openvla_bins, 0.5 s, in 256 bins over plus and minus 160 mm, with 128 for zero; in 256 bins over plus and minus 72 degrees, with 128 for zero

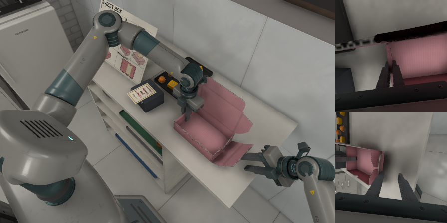R 291 192 810, -40 13 91, 55 82 12, 44. L 81 26 964, 0 59 81, 68 59 -43, 9. Camera 819, 0 -59 -80

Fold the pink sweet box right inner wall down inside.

99 100 142 145 115 137 89 128 128 128 128 128 128 0
